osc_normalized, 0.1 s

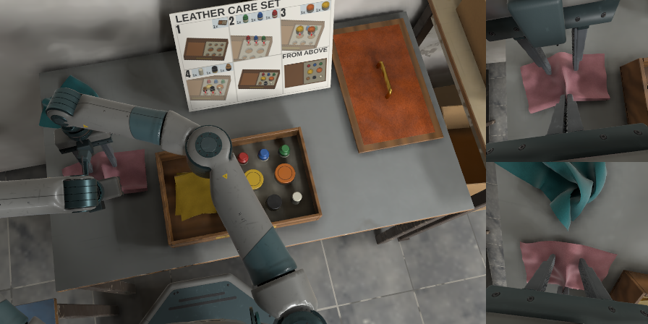R 578 183 30, -23 -2 -97, 9 -100 0, 55. L 497 175 41, 26 2 -97, 9 -100 0, 3. Base. Camera 145 -124 1264, 29 -6 -95, -17 -99 1

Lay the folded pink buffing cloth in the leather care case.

[-0.001, -0.004, -0.020, 0.000, 0.000, 0.000, 0.14, 0.000, 0.000, 0.000, 0.000, 0.000, 0.000, 0.98, 0.000, 0.000, 0.000]
